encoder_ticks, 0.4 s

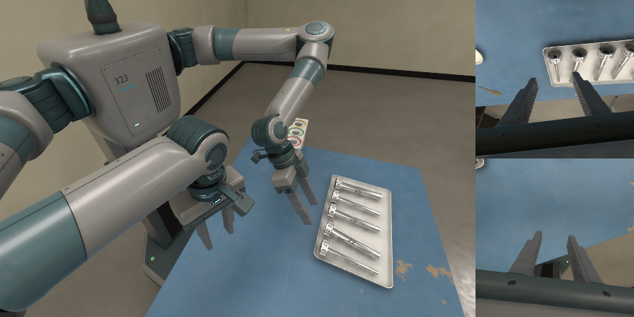R joints 94 43 -90 123 -87 90 -81, 501 -179 244, 0 0 -100, -32 -95 -1, 47. L joints 95 21 -111 114 -129 74 -69, 648 43 173, 55 -1 -83, -11 99 -9, 64. Torso joints 814. Base. Camera 681 -342 690, -42 60 -68, 84 54 -4
3114,2533,1021,3450,1058,3073,1130,47,3128,2289,786,3340,584,2894,1262,64,814,0,0,2048

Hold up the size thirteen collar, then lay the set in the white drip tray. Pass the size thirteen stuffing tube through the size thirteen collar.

3114,2533,1021,3450,1058,3073,1131,47,3132,2289,789,3342,590,2897,1261,64,814,0,0,2048
